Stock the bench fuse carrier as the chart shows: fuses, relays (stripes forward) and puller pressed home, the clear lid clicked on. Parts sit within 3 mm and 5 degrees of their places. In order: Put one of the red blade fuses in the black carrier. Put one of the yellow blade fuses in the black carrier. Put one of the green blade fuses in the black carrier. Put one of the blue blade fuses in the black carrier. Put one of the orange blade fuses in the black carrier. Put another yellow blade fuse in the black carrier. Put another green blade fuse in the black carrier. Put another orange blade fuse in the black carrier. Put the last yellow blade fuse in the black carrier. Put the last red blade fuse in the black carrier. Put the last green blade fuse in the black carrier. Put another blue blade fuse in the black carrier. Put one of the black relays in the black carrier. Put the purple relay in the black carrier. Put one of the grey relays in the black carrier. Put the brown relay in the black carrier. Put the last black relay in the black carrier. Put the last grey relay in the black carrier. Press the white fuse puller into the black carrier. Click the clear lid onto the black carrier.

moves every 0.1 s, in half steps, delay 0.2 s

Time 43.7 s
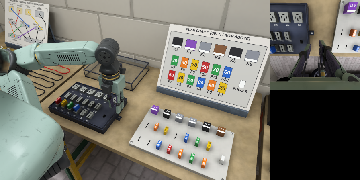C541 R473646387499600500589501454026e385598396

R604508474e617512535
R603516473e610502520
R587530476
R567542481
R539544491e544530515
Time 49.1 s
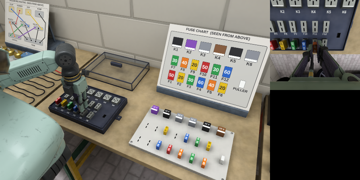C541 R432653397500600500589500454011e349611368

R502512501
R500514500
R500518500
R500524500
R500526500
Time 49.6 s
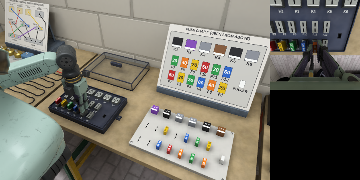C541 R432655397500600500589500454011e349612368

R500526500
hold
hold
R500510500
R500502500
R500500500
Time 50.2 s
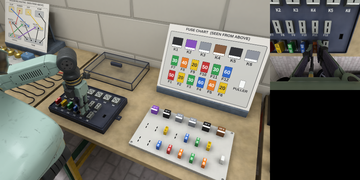C541 R432657397500600500589500454011e348613368

hold
hold
R500500500500500500515
hold
hold
hold
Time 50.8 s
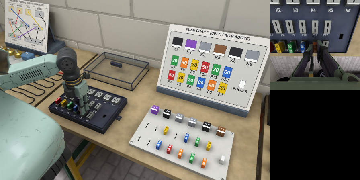C541 R432657397500600500589500454012e348613368

hold
hold
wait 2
R500488500
R502474501
R510458498
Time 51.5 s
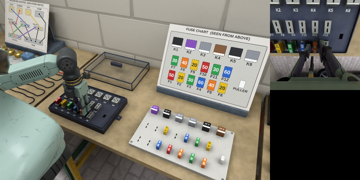C541 R432657397500600500589500454026e348613368

R526450494
R558458485
R586474475
R602486470
R606494471e582468575
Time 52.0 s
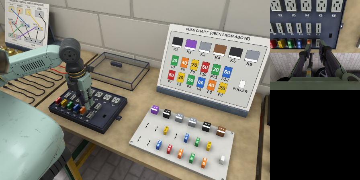C541 R440647395500600500589500454026e353606372

R606498471e592492587
R606502471e601508590
R609502470e610502579
R608502471e613506569
R609500470e616498555
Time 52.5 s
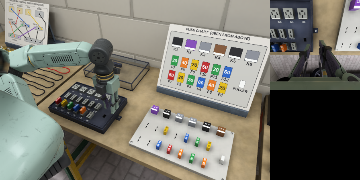C541 R468646387499600500589501454026e377598392

R606500471e618504547
R606500471e620508539
R607504469e618500525
R608508471e619510518
R603516473e614524515
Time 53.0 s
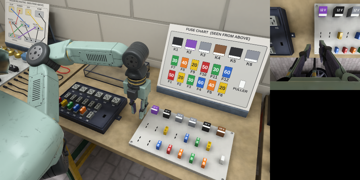C541 R493645380499600500589501454026e408599405

R589530477e597526509
R568542482
R542546489
R521542495
R506530501
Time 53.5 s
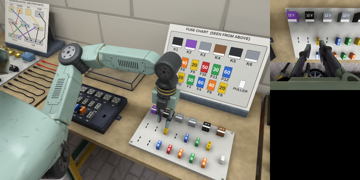C541 R519652372499600500589501454026e436602408

R502516501
R499508502
hold
hold
hold
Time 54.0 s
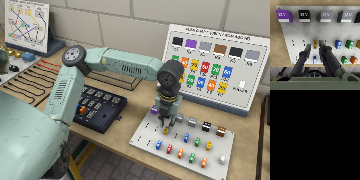C541 R520658372500600500589500454026e438605408

R500512500
R499522497
R499528497
R500526500500500500474
R500518500
R500508500
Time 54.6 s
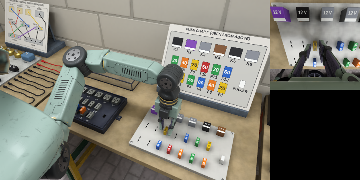C541 R520662372500600500589500454026e438606409

R500502500
hold
hold
R500488500
R500470500
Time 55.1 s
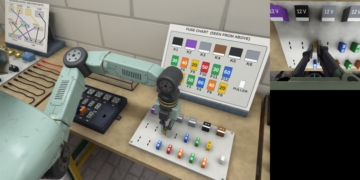C541 R520664372500600500589500454011e438607409

R493442501
R481424506
R452422513e453476495
R424434519e426486499
R403458525e404498501
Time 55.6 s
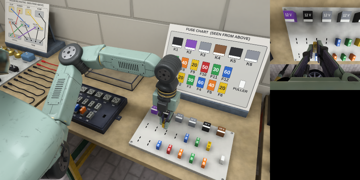C541 R517651373500600500589500454011e436602408

R393478527e394510500
R387494528e386522496
R387500528e387530492
R385502529e383530481
R385500529e375508458
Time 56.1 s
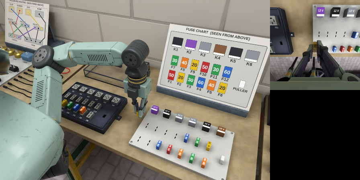C541 R491643379501600500589499454011e411603408

R387500528e374506447
R386500527e374500431
R385506529e375500415
R390510528e388500409
R401518524e405504411
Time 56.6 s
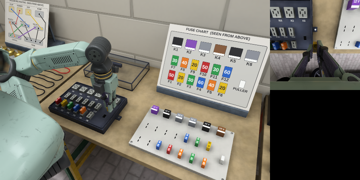C541 R461643387501600500589500454011e378607397

R416526521e424508421
R444534516e448504440
R470536509e471492457
R486528504e486490475
R496516500
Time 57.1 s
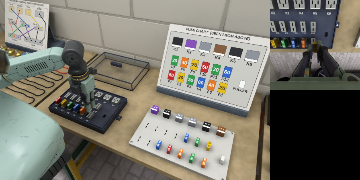C541 R441649393500600500589500454011e355609376

R500506500
R502502501
hold
hold
R500504500
R500508500
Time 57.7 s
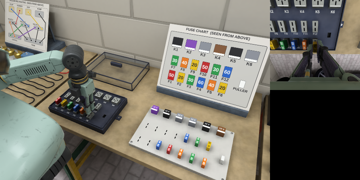C541 R440653393499600500589500454011e353608373

R500512500
R500516500
R501520498
R500524500
R500524500
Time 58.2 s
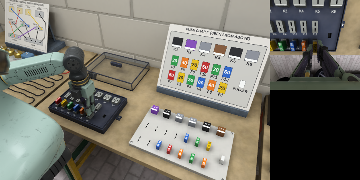C541 R440655393500600500589500454011e353609373

R500524500
R500520500
R500518500
R500510500
R500502500
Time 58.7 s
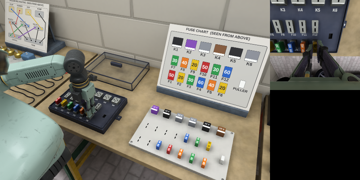C541 R440657393500600500589500454011e353610374

R500500500
hold
hold
R500500500500500500515
hold
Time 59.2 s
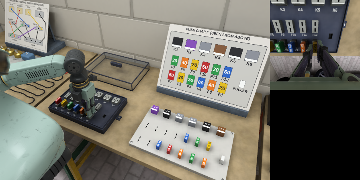C541 R440657393500600500589500454011e353610373

hold
hold
hold
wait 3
R500488500
R503474499
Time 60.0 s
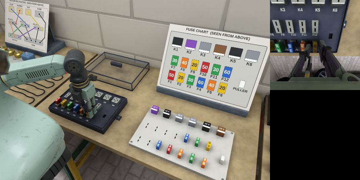C541 R440657393500600500589500454026e353609373

R511460497
R524452493
R554458484
R582472473
R601486468e583462569
